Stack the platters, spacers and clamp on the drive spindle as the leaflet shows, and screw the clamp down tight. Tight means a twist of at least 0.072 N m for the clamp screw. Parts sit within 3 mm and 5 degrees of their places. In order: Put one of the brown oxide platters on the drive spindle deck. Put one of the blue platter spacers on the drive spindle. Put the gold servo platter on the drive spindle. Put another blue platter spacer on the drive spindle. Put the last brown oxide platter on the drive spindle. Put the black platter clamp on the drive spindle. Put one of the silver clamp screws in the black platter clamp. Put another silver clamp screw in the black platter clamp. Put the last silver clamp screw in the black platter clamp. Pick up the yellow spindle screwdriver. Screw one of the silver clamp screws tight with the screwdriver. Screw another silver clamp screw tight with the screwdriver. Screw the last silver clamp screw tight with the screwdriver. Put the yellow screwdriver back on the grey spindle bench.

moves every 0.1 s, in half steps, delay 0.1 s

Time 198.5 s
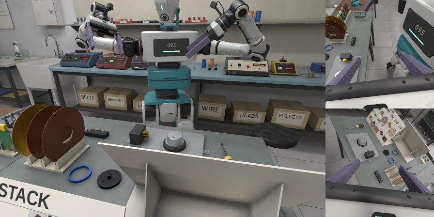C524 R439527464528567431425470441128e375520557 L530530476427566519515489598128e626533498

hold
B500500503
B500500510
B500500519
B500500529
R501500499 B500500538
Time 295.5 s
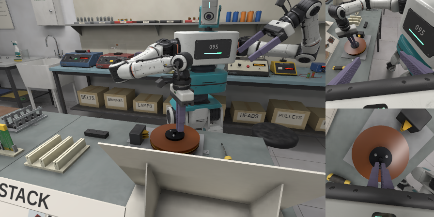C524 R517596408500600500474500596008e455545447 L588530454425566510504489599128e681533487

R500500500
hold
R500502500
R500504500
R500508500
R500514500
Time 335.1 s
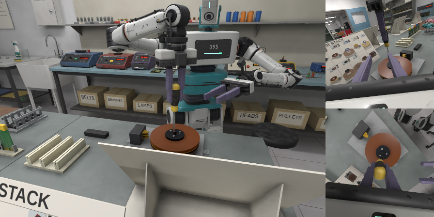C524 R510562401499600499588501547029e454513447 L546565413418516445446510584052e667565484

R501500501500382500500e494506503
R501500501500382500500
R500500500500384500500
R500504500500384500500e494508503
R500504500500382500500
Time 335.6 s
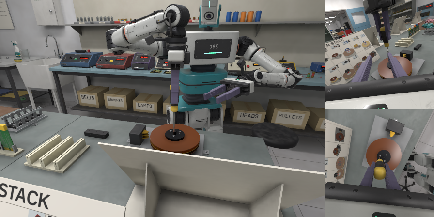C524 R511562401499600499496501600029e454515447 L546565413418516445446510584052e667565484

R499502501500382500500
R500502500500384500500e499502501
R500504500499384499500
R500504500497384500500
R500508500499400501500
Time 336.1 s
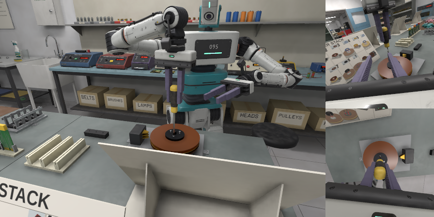C524 R510563401501600499408501539029e453517447 L546565413418516445446510584052e667565484

R500508500500482500500e499500501
R499508499500570500500e496496504
R499508499499610499500e497496503
R500506497499620499500e497498503
R500506497497620500500
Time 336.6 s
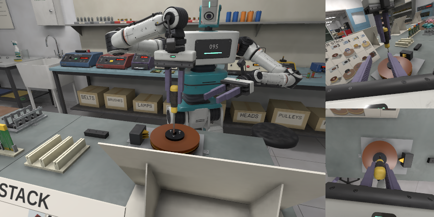C524 R510563402501600499411501545029e453517447 L546565413418516445446510584052e667565484

R502506496499618501500
R500506494500618500500e503490500
R499506496497620500500
R499506499497620500500
R499504496497620500500
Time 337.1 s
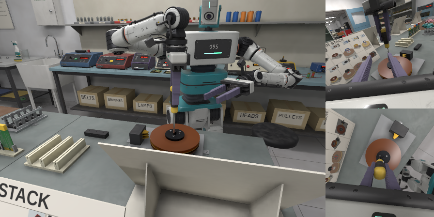C524 R511564401499600499502501600029e454515447 L546565413418516445446510584052e667565484

R499504496499620501500e501492501
R500504497499618501500
R499504499497618500500
R497504497497618500500e496494504
R497504497499620499500
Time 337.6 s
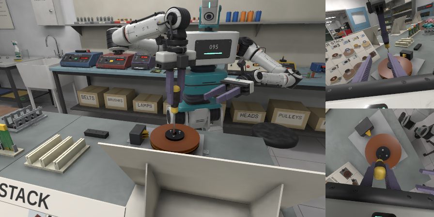C524 R511564401499600500591501541029e454514447 L546565413418516445446510584052e667565484

R497504497500620500500
R499504499500618500500e500492503
R500504500499618501500
R500504500499618501500
R499504499500618500500e497490506
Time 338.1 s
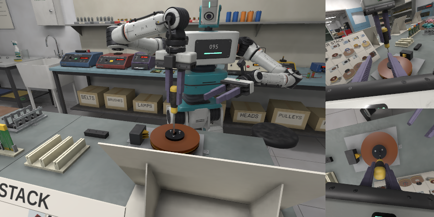C524 R510564401499600501576501435029e454512447 L546565413418516445446510584052e667565484

R499504499499618499500
R500504500499610499500
R500504500499568499500
R500504500500524500500
hold
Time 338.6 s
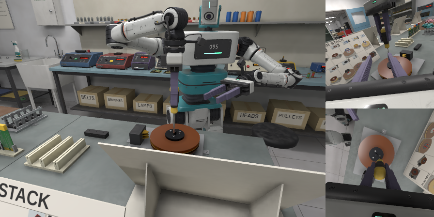C524 R510564401501600501491501400029e454510449 L546565413418516445446510584052e667565484

hold
R500496500500450500500
R500490497500400500500e503500497
R500490497500386500500e503500497
R500494500500384500500e503502497
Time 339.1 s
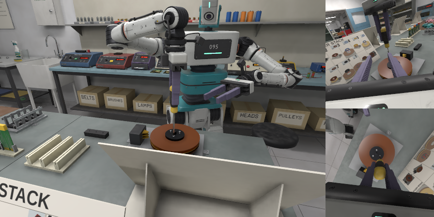C524 R510563401500600501526501404029e454511448 L546565413418516445446510584052e667565484

R500498500500382500500
R500500500500384500500
R501500501500384500500e501502499
R500500500500384500500
R501498499499382501500
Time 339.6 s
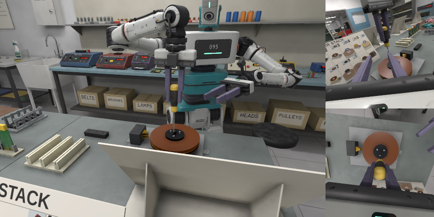C524 R510562401499600501598501481029e454512447 L546565413418516445446510584052e667565484

R501500499499382501500
R501500501501384501500e497506500
R499500501501384501500
R500500500500384500500e499500501
R501500501500384500500
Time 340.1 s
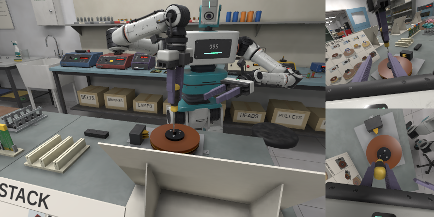C524 R510562401499600499559501581029e454514447 L546565413418516445446510584052e667565484

R501500501500382500500
R500504500500382500500
R500504500500384500500e494508503
R500502500500384500500
R500502500500382500500
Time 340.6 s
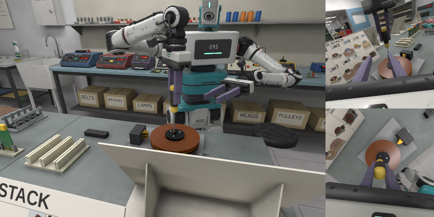C524 R510563401500600499453501588029e454516447 L546565413418516445446510584052e667565484

R500504500500382500500e497502503
R499506501500384500500
R499508501499400499500
R500508500500482500500
R500506497499568499500
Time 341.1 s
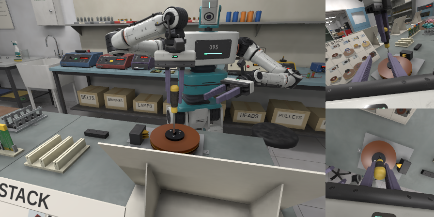C524 R510564402501600500400501500029e453518447 L546565413418516445446510584052e667565484

R500504497499606499500e497494503
R500504497499616499500
R500504497497616500500
R502504496499614501500e503492500
R502504496499614501500
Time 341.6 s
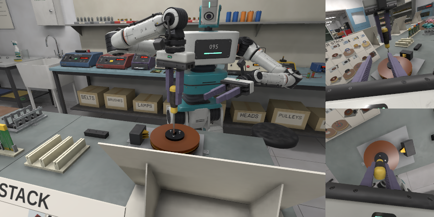C524 R510564402501600499437501578029e453517447 L546565413418516445446510584052e667565484

R500504497497616500500
R499504499497616500500
R499504496497614500500e497494503
R499504496499614501500
R500504497499616501500
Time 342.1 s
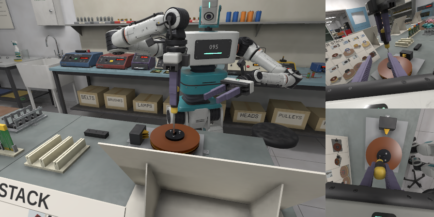C524 R510564401499600499540501592029e454515447 L546565413418516445446510584052e667565484

R499504499499616501500e500492503
R497504497497614500500
R497504497499614499500
R497504497500614500500e500492503
R499504499499614501500
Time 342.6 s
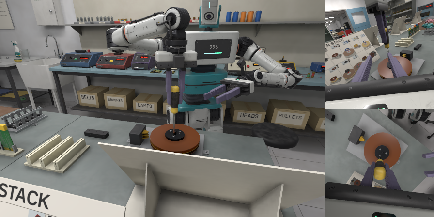C524 R510564401499600501600501506029e454514447 L546565413418516445446510584052e667565484

R500504500499616501500
R499504499499616501500
R499504499500614500500e496494504
R499504499499614499500
R499504501497612500500
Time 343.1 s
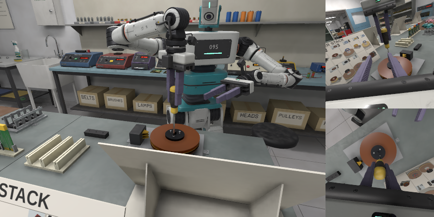C524 R510564401500600502552502414029e454512447 L546565413418516445446510584052e667565484

R500504500500602500500e497492506
R500504497500586500500
R500504500500564500500
R500504500497542500500
R500504500499522499500
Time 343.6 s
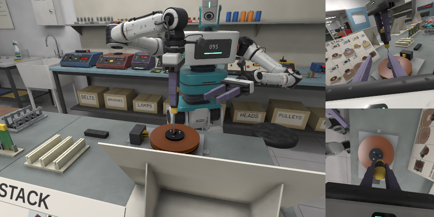C524 R510564401501600501468501405029e454510449 L546565413418516445446510584052e667565484

R500504497500508500500
hold
hold
R500496500499460499500
R500490500499418499500
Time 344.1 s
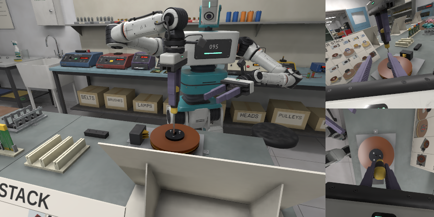C524 R510564401501600501458501409029e454510449 L546565413418516445446510584052e667565484

R501492499499406501500e504496499
R501498499499406501500
R500500500500406500500
R500504500501406501500
R500504500501406501500
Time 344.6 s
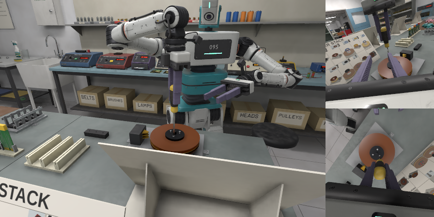C524 R510563401500600501541501409029e454511448 L546565413418516445446510584052e667565484

R500502500500408500500e501500499
R499504499500408500500
R500506500500418500500
R499506499500484500500
R499504499499554501500
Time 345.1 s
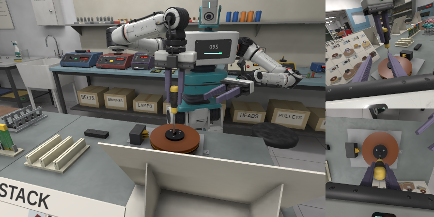C524 R510564401500600501596501472029e454513447 L546565413418516445446510584052e667565484

R500504500499584501500e499496501
R499504499499588501500
R499504499500588500500
R499504499500590500500e497492506
R500504500500590500500
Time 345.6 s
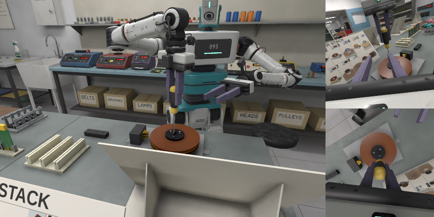C524 R510564401500600501557501418029e454513447 L546565413418516445446510584052e667565484

R500504500499590501500
R500504500500588500500
R500504500500582500500
R500504500500564500500e496496504
R500504500500544500500
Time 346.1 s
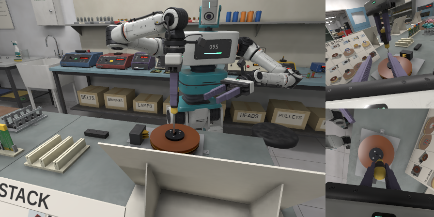C524 R510564401500600501478501402029e454511448 L546565413418516445446510584052e667565484

R500504500500524500500
hold
hold
R500496500500462500500
R499490499500420500500e503496500
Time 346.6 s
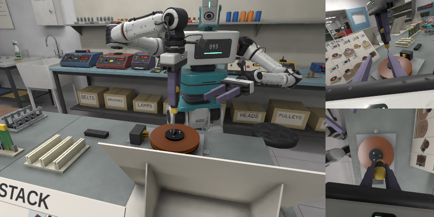C524 R510564401501600501459501409029e454510448 L546565413418516445446510584052e667565484

R500492500500408500500
R501498499500408500500
R501502499500406500500
R501502499500406500500
R500504500500406500500e500500500
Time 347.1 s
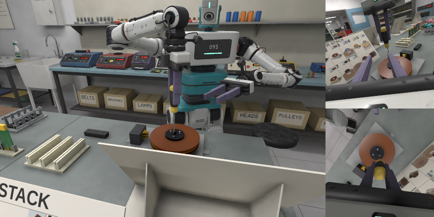C524 R510563401500600501540501409029e454512448 L546565413418516445446510584052e667565484

R500502500500406500500
R500504500500406500500
R500508500500420500500
R499506499500484500500
R499504499499552501500
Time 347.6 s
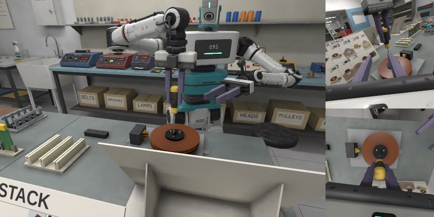C524 R510564401499600501596501471029e454513447 L546565413418516445446510584052e667565484

R500504500499584501500e498490504
R499504499499590501500
R499504499500590500500
R499504499500590500500
R500504500500590500500
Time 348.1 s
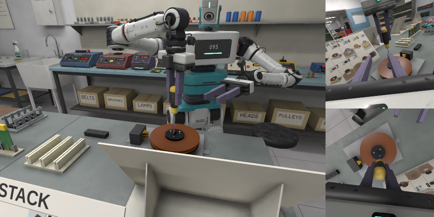C524 R510564401500600501557501418029e454512448 L546565413418516445446510584052e667565484

R499504501500590500500e494496506
R500504500500588500500
R500504500500584500500
R500504500500566500500
R500504500499546499500
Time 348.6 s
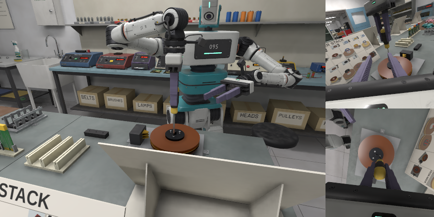C524 R510564401500600501479501402029e454511448 L546565413418516445446510584052e667565484

R500504500500524500500
R501504499500510500500e498492504
Re498492504
R500504500
R500504500500494500500
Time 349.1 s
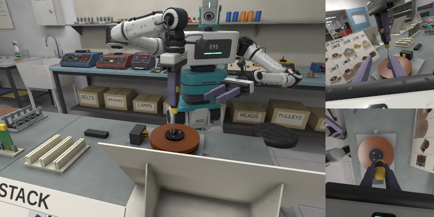C524 R510564401501600501459501409029e454510449 L546565413418516445446510584052e667565484

R499496499500462500500
R499490499500426500500
R500492500500410500500
R501498499500406500500
R501502499500406500500e501502499
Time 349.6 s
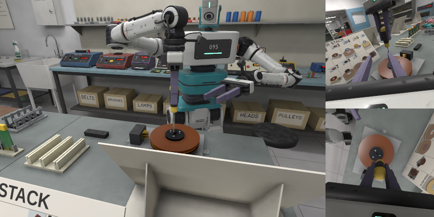C524 R510563401500600501505501400029e454511448 L546565413418516445446510584052e667565484

R500504500500406500500
R500502500500406500500
R500502500500406500500
R500504500500406500500e501500499
R500508500500420500500
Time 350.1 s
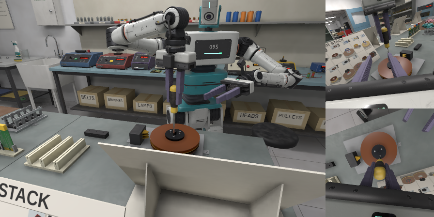C524 R510564401500600501582501443029e454513447 L546565413418516445446510584052e667565484

R500506500499488501500
R499504499499558501500
R499504499500590500500
R499504499500596500500
R499504499500598500500e498490504
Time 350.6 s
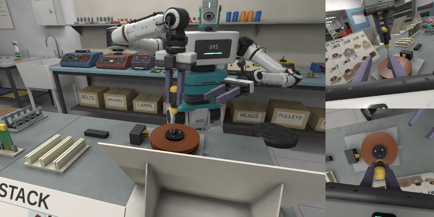C524 R510564401500600501579501438029e454513447 L546565413418516445446510584052e667565484

R500504500500598500500
R500504500500592500500
R500504500500584500500
R500504500500568500500
R500504500500548500500
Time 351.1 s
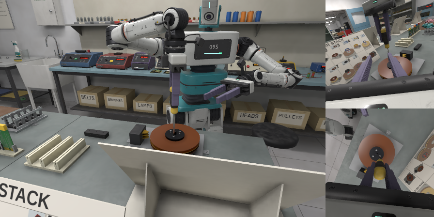C524 R510564401500600501506501400029e454511448 L546565413418516445446510584052e667565484

R500504500500526500500
hold
hold
R499496499500488500500
R499486499500468500500
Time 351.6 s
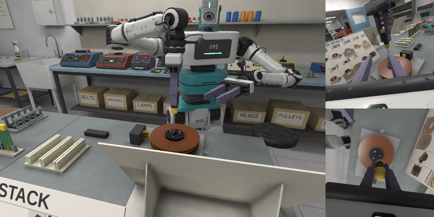C524 R510564401500600501485501401029e454511448 L546565413418516445446510584052e667565484

R500480500500432500500e503490500
R501480501500398500500e504492499
R501484499500386500500e504502496
R500492497500384500500e504504496
R500496500500384500500e501502499
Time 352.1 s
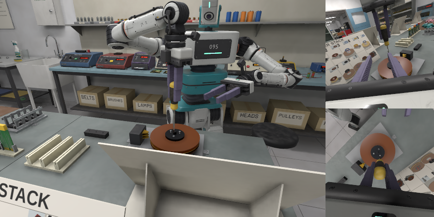C524 R510560401500600501554501416029e455511448 L546565413418516445446510584052e667565484

R498496504500384500500
R498498507500384500500
R500500508499384501500
R497500511499384501500e493504504
R497500514501384501500e490504507
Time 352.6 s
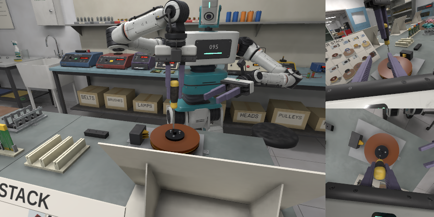C524 R510559402499600500599501512029e454513447 L546565413418516445446510584052e667565484

R497498517501384501500e490504507
R497500517500384500500e488506508
R497500517500384500500e488508508
R497498517500382500500e490510507
R498498516501382501500e491508505
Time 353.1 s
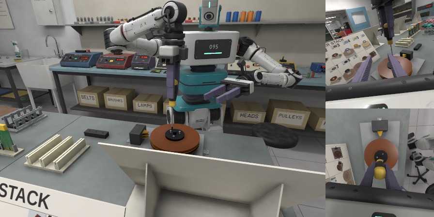C524 R509559407499600499533502595029e451514449 L546565413418516445446510584052e667565484

R497500514501384501500e491508505
R497500511500384500500e491508505
R497500508500384500500e493508504
R498502504500384500500e494510503
R499506501500384500500
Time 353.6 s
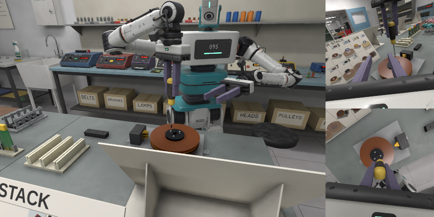C524 R508559410500600499429501570029e449517451 L546565413418516445446510584052e667565484

R500506500500384500500
R500506500500384500500e501502499
R500504500500384500500
R500504500500392500500
R500504500500432500500
